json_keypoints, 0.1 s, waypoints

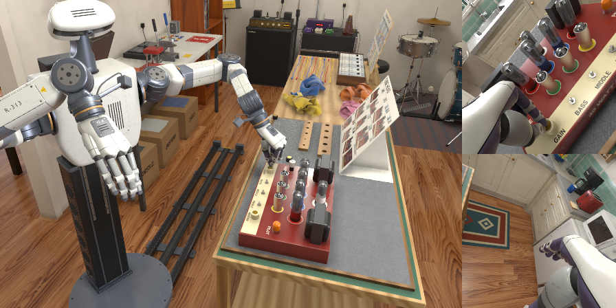R 524 -167 336, 0 0 -100, 100 0 0, 96, tips 15 -12 123, 21 106 124, 4 106 125, -13 107 122, -28 104 102. L 474 407 101, -1 1 -100, -98 -18 1, 0, tips 10 -43 123, 17 -49 125, 7 -44 65, -10 -42 58, -22 -41 53. Base. Camera 1146 -461 788, -61 61 -51, 70 71 2
{"right": {"points": [523.7, -166.6, 455.8, 465.7, -166.6, 335.8, 581.7, -166.6, 335.8], "thumb": [14.9, -12.0, 123.1], "index": [21.1, 105.6, 124.2], "middle": [4.0, 106.3, 125.3], "ring": [-12.5, 106.7, 121.6], "little": [-28.1, 104.4, 102.2]}, "left": {"points": [475.9, 406.2, 221.1, 464.3, 405.6, 101.2, 484.0, 409.3, 100.9], "thumb": [9.7, -43.3, 123.1], "index": [17.4, -48.6, 124.5], "middle": [6.5, -44.0, 65.1], "ring": [-9.7, -42.0, 58.3], "little": [-21.8, -41.2, 52.9]}, "base": [0.0, 0.0, 0.000]}

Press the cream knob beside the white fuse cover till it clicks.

{"right": {"points": [523.3, -165.9, 456.4, 465.3, -165.9, 336.4, 581.3, -165.9, 336.3]}, "left": {"points": [476.5, 406.9, 221.3, 466.8, 405.5, 101.3, 486.5, 409.2, 101.3], "thumb": [16.4, -60.1, 116.8], "index": [20.0, -33.1, 117.8], "middle": [6.5, -45.0, 62.6], "ring": [-10.2, -42.8, 56.2], "little": [-21.7, -41.8, 51.6]}, "base": [-0.3, 0.5, 0.000]}
